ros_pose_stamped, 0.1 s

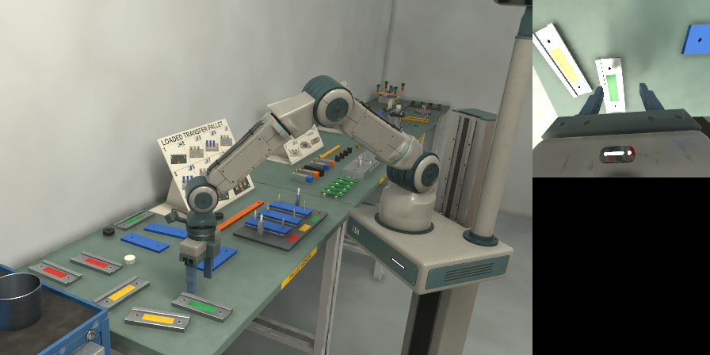R 658 11 62, -1 0 -100, -73 -69 1, 65. Base. Camera 944 1000 691, -38 -86 -33, -92 39 7
pose: {position: {x: 0.6581, y: 0.0110, z: 0.0615}, orientation: {x: 0.918, y: -0.396, z: -0.002, w: 0.003}}
gripper: {position: 0.0649}
base: {forward: 0.0000, left: 0.0000, turn_left: 0.000}

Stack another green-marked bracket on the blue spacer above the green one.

pose: {position: {x: 0.6732, y: 0.0271, z: 0.0484}, orientation: {x: 0.919, y: -0.394, z: 0.000, w: 0.004}}
